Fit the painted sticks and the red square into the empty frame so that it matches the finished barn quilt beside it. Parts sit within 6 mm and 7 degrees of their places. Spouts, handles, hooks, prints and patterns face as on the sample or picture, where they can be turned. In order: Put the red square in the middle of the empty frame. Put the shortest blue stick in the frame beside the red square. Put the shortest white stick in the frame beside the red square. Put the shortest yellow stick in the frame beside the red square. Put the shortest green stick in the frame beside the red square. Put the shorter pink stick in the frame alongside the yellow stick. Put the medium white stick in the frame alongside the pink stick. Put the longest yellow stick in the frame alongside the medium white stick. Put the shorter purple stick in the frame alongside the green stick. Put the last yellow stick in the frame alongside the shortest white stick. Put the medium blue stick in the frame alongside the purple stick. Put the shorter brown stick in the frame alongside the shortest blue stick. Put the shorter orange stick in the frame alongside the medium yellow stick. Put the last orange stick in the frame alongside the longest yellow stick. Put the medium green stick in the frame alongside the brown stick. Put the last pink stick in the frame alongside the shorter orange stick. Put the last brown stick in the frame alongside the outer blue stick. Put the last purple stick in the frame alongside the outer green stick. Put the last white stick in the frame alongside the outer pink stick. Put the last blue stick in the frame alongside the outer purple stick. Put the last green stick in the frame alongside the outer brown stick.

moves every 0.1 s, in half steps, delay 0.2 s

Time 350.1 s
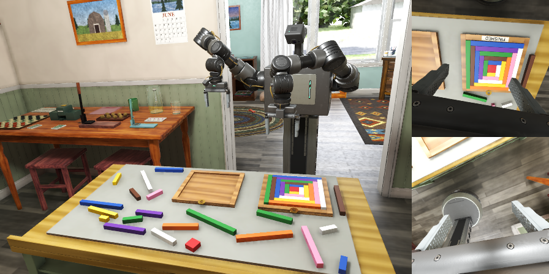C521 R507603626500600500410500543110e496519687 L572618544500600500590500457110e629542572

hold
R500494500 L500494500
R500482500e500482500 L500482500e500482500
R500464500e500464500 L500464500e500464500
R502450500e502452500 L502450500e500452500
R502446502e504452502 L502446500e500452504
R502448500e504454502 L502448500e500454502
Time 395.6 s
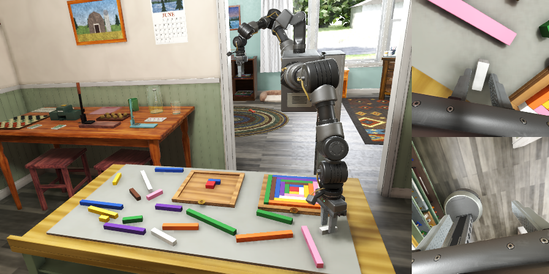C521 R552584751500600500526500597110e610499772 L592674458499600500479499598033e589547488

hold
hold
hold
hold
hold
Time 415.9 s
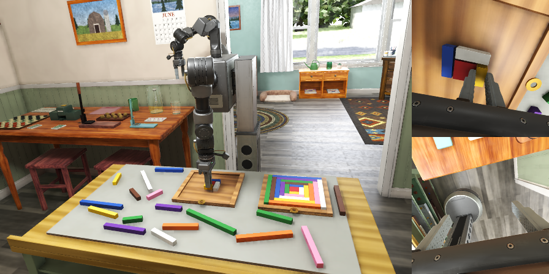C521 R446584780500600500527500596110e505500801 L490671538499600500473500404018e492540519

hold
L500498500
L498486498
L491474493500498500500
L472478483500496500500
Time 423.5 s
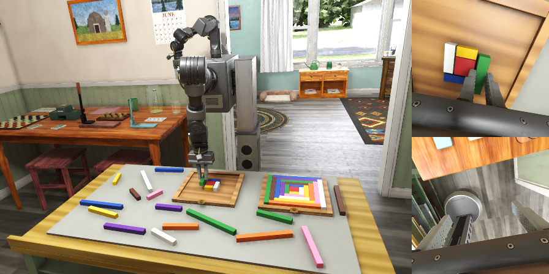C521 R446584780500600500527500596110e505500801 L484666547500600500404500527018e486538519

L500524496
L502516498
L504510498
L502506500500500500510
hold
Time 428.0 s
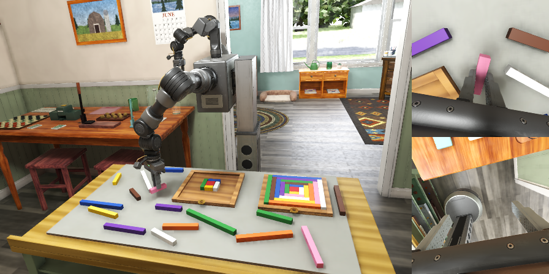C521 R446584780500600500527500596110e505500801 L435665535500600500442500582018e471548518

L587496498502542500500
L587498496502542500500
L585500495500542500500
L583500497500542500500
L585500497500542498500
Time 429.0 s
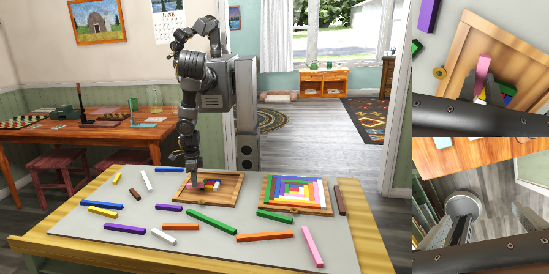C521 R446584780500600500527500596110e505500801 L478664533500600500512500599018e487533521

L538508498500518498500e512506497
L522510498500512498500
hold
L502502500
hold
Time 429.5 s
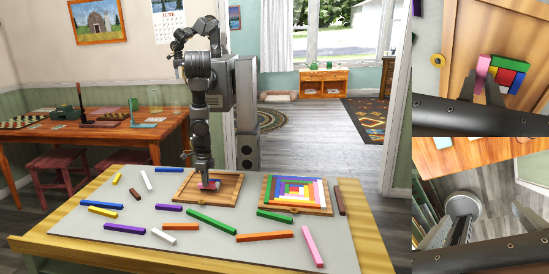C521 R446584780500600500527500596110e505499801 L487666533500600500527500596018e490534520

hold
L500512502
L502522504
L501524506
L502518504
L502510504
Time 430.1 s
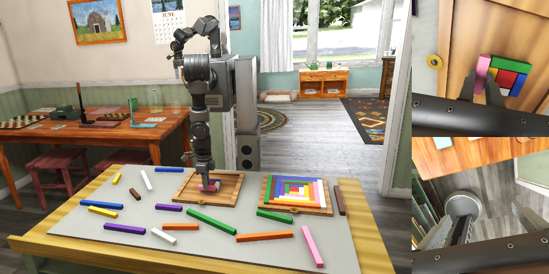C521 R446584780500600500527500596110e505499801 L487669533500600500527500596018e489538519

L502506502500500500510
hold
hold
hold
L500496500
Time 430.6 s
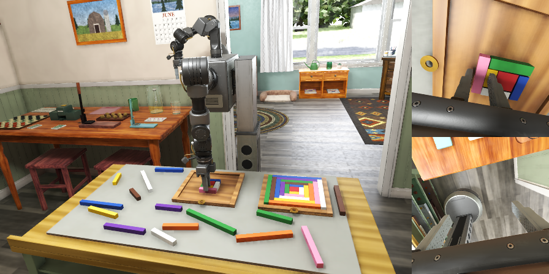C521 R446584780500600500527500596110e505499801 L487671534500600500527500596028e488540519

L500484500500498500500
L498474498500496500500
L493480489500488500500
L488490483500480500500
L485498472500470500500
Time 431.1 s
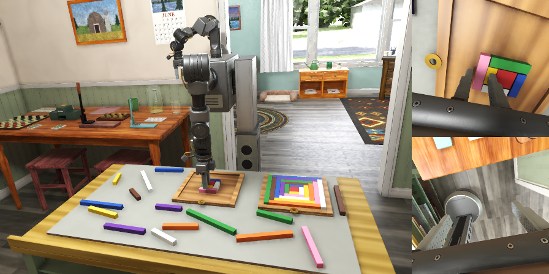C521 R446584780500600500527500596110e505499801 L487667533500600500523500597028e489536520

L482500466500462500500
L480500462500458500500
L478500461500458502500
L480500464500458502500
L480500464500460500500
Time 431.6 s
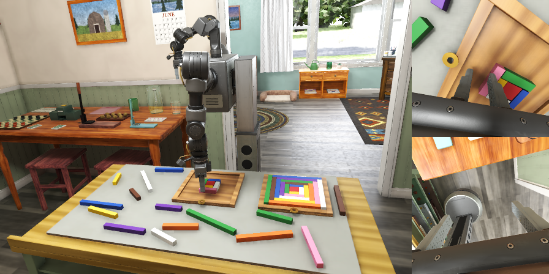C521 R446584780500600500527500596110e505499801 L482667525500600500491500600028e488535520

L478500463500460500500
L478500461500460500500e504506498
L478500461500458500500e506506499
L480500464498458500500
L480500464498458500500
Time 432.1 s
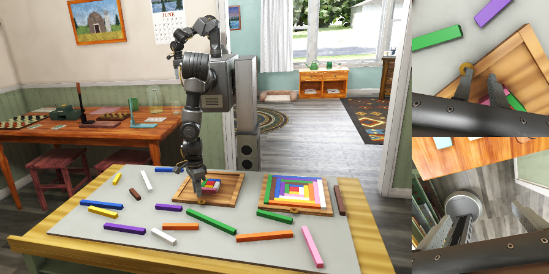C521 R446584780500600500527500596110e505500801 L477667515500600500456499590028e489536520

L480500464500460500500
L480500464500460500500
L480500464500460500500
L478506463500458500500
L478512463500458500500
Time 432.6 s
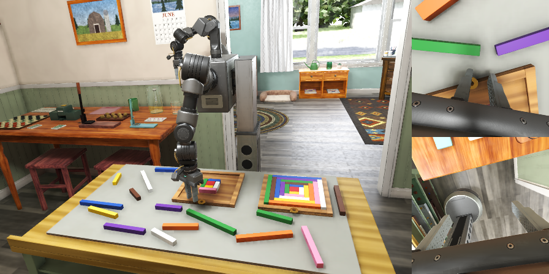C521 R446584780500600500527500596110e505500801 L472667506500600500427500568028e488538519

L478510463500460500500
L480504464500460500500
L480500464498460500500
L480500464498458500500
L480500464500458500500
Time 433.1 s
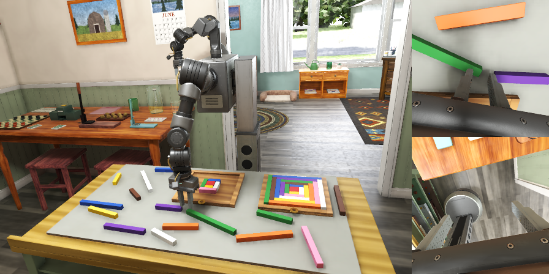C521 R446584780500600500527500596110e505500801 L466669496500600500407500538028e486543518

L478500463500458500500
L480500462500460500500e498520496
L478500461500460500500
L480500464500460500500
L480500464498460500500
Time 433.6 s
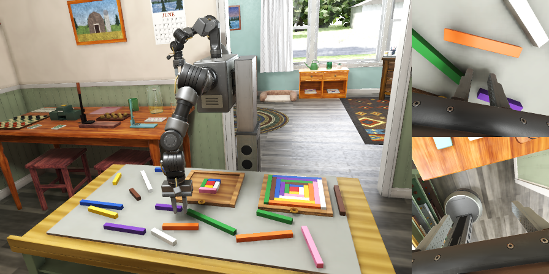C521 R446584780500600500526500596110e505500801 L461669487500600500400500502028e485548517

L480500464498458500500
L480500464500458500500
L480500464500460500500
L480500464500460500500
L478498461500458500500
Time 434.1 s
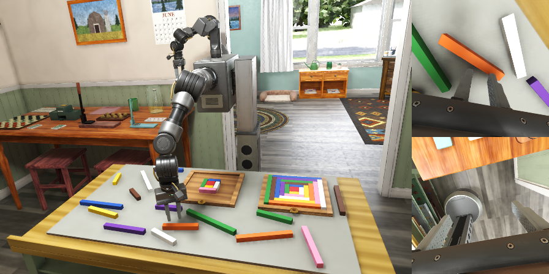C521 R446584780500600500527500596110e505500801 L456669477500600500406500466028e481554516

L478498463500458500500
L480498464498460500500
L480500466498462500500
L482500466500464500500
L485500472500470500500
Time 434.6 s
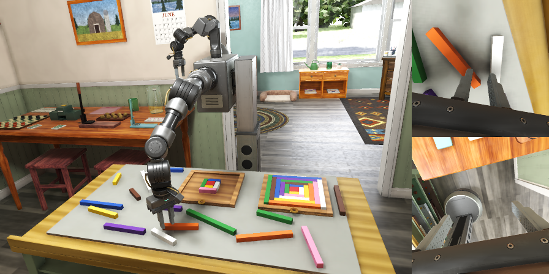C521 R446584780500600500527500596110e505500801 L450669468500600500424500435028e474561516

L492498485500482500500
L496498496
hold
hold
hold
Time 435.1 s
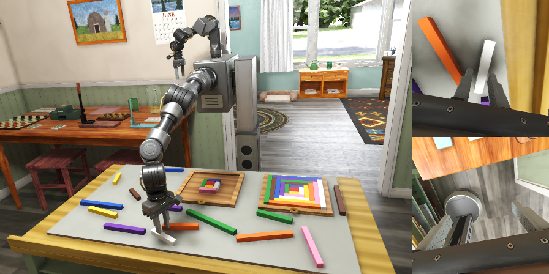C521 R446584780500600500527500596110e505500801 L448669464500600500434500424028e470564517

L498500496498496500500
L497500492500492500500
L497500494
hold
hold
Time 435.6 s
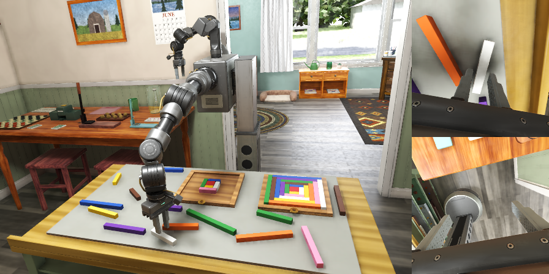C521 R446584780500600500527500596110e505500801 L448669463500600500437500422028e469565517

hold
L502518498
L505534494498500502500
L502532496
hold
L500502500
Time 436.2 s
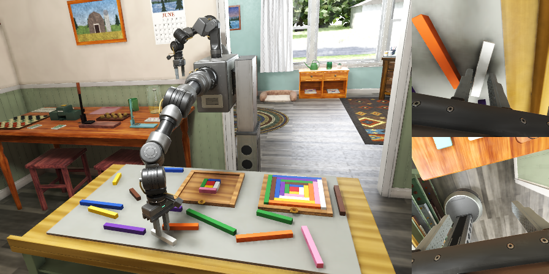C521 R446584780500600500527500596110e505500801 L448673462500600500437499422028e468568517

hold
L502500500500500500483
hold
hold
hold
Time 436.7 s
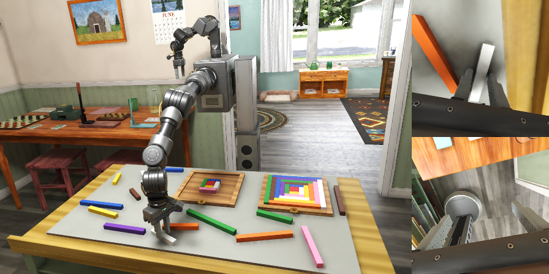C521 R446584780500600500527500596110e505500801 L449674462499600499437499422019e468568517

L500490500
L500470500
L504460504500498500490
L508464515
L519476530500494498500
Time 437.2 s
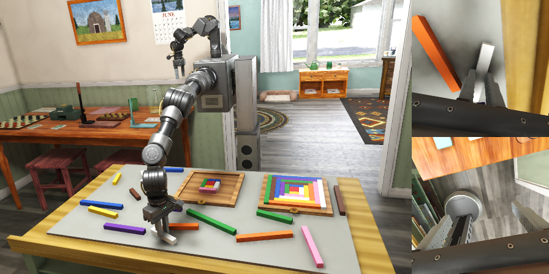C521 R446584780500600500527500596110e505500801 L448670462499600499437499422018e470565517

L529488550500490500500
L539498567502488500500
L547500582502486500500
L552500590502484500500
L554500595500484500500
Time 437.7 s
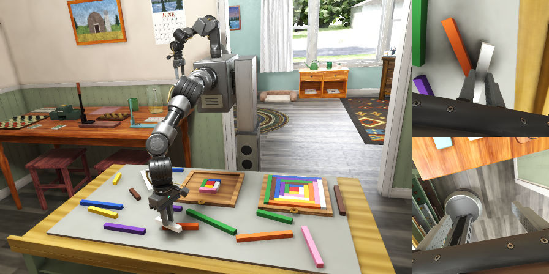C521 R446584780500600500526500596110e505500801 L455666474500600499443499418018e484554516

L554498595502484500500
L556494595502484500500
L556492595502484500500
L554492593502484500500
L554492595502484500500
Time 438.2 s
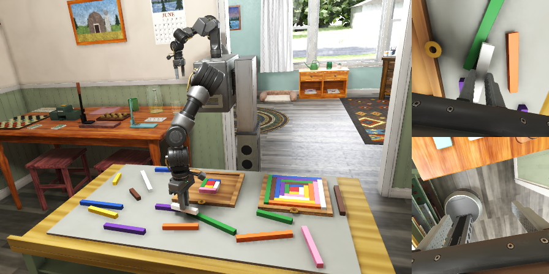C521 R446584780500600500527500596110e505500801 L469666497499600499456499410018e503545518

L554496593500484500500
L551500586500484500500e547492513
L546500576502486498500e541498513
L535504560502490498500
L525510543502492500500
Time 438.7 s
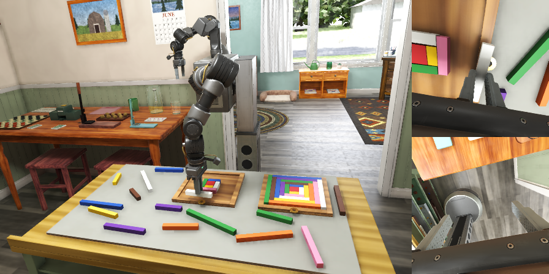C521 R446584780500600500527500596110e504499801 L482665520499600499469499405018e515541522

L513510526
hold
hold
hold
L502510500
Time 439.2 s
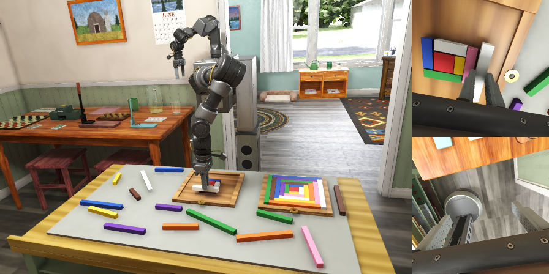C521 R446584780500600500527500596110e505500801 L486666528499600500473500404018e518542523

L504520502500500498500
L502522504
L500516504
L500510502
L502506502500500500510
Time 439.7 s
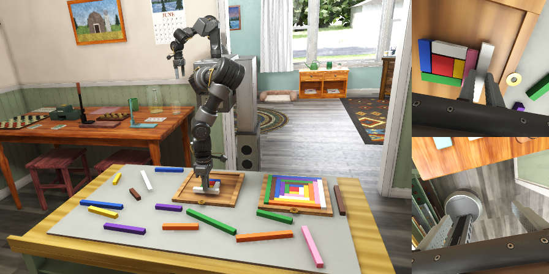C521 R446584780500600500527500596110e505500801 L487670529500600500473500404018e516546522

hold
hold
hold
L500498500
L496486500
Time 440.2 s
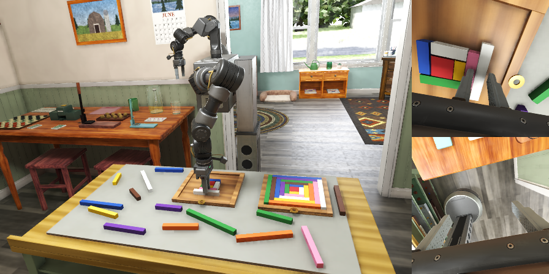C521 R446584780500600500527500596110e505500801 L487671529500600500473500404028e516546521

L488474499
L468478494
L445490490500502500500
L417500483500504500500
L398502478500506500500e428524480
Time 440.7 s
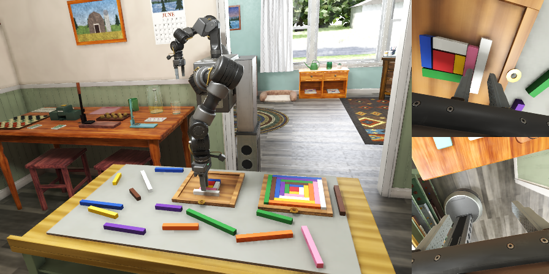C521 R446584780500600500527500596110e505500801 L483667528500600500473500404028e512544521

L390502478500506500500e426528482
L388500477498506500500e427530484
L390500478498506500500
L388500479500506502500
L390508480500506500500
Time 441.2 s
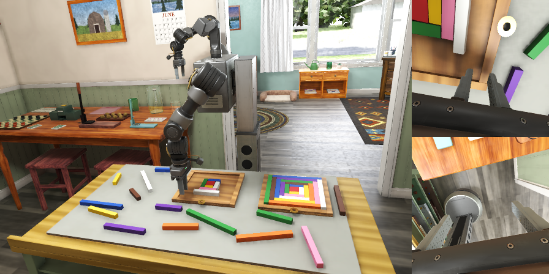C521 R446584780500600500526500596110e505499801 L457667523500600500468500405028e494550516

L390514478500506500500
L390512478500506500500
L392504478
L392498480498504502500
L390498480498506502500
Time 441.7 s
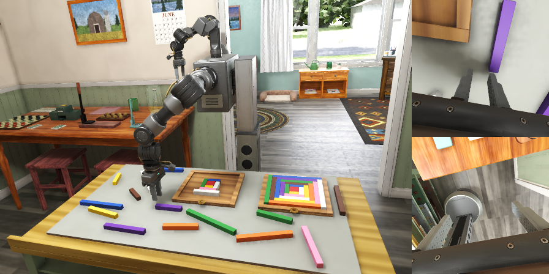C521 R446584780500600500526500596110e505499801 L429669517500600501464501407028e473560517

L392500478498506500500
L390500478500506500500
L390500478500506500500
L392500478498506500500
L402500481498506500500
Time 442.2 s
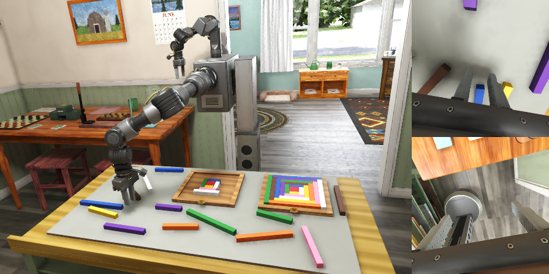C521 R446584780500600500527500596110e505499801 L401669511500600501459501409028e451572523

L419500483
L443498488
L463498492498502502500
L481498492
hold
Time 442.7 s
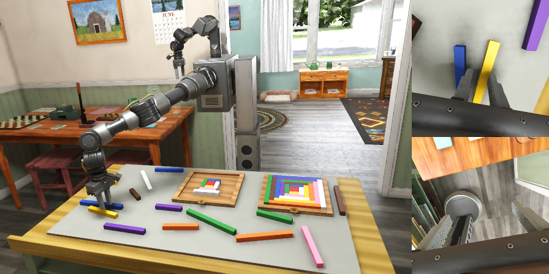C521 R446584780500600500527500596110e505499801 L380669508500600501456501410028e428580538

hold
hold
hold
L498516502e493506505
L496532502
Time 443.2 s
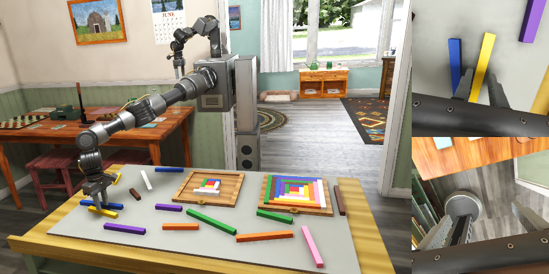C521 R446584780500600500527500596110e505499801 L379669507500600500456500410028e426580540

L496528502
L498514500
hold
hold
L500498500500500500483
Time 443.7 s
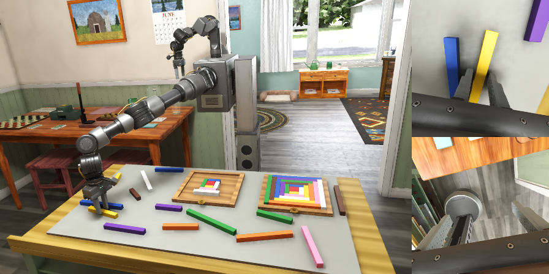C521 R446584780500600500527500596110e505499801 L378674507500600500456500410028e424584543

hold
hold
hold
L500498500
L500480500
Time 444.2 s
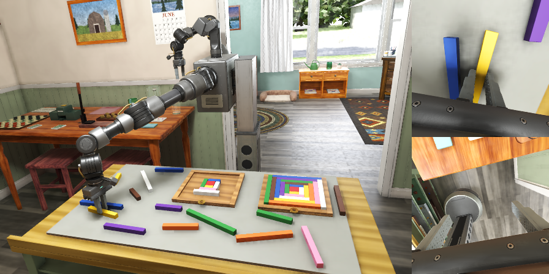C521 R446584780500600500527500596110e505499801 L378674507500600500456500410018e423584544

L502462500
L514460502
L528472505
L552484506500498500500
L573494510500496500500
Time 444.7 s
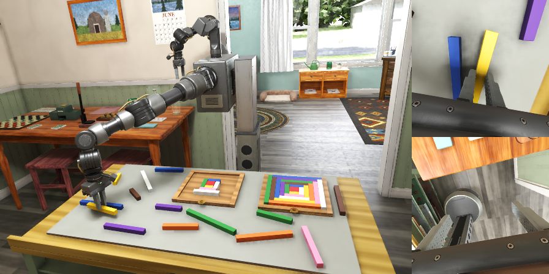C521 R446584780500600500527500596110e505499801 L379668507500600500456500410018e430578536

L595498513500494500500
L611498516502494500500
L619498519502494500500
L622500522502494500500
L620498522502494498500e596448472
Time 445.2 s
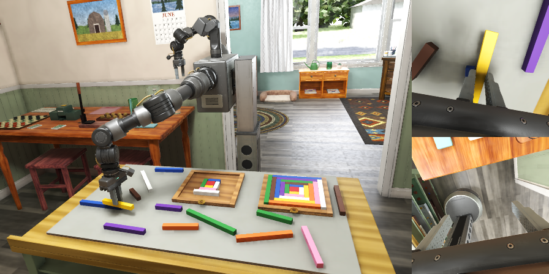C521 R446584780500600500526500596110e504499801 L401666510499600499459499409018e457568520

L619494519502494498500e595454480
L621492518502494500500
L621492518502494500500
L619494517502494498500
L617498517502494498500e582460503
